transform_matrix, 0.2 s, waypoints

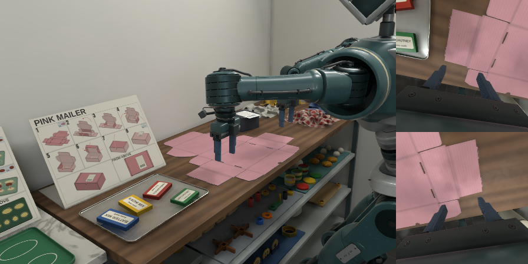R 436 -219 878, 4 0 -100, 0 -100 0, 72. L 438 221 877, 3 1 -100, 2 -100 -1, 72. Base. Camera -240 1124 1340, 63 -71 -32, -76 -65 -4
right matrix: 0.999 -0.001 0.036 0.436 -0.001 -1.000 -0.001 -0.219 0.036 0.001 -0.999 0.878; gripper: 0.072
left matrix: 0.999 0.017 0.027 0.438 0.017 -1.000 0.007 0.221 0.027 -0.006 -1.000 0.877; gripper: 0.072
base: 0.000 0.000 0.000

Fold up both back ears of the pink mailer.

right matrix: 0.997 -0.005 0.071 0.479 -0.005 -1.000 0.001 -0.220 0.071 -0.001 -0.998 0.866; gripper: 0.037
left matrix: 0.998 0.016 0.065 0.481 0.016 -1.000 0.002 0.219 0.065 -0.001 -0.998 0.865; gripper: 0.037
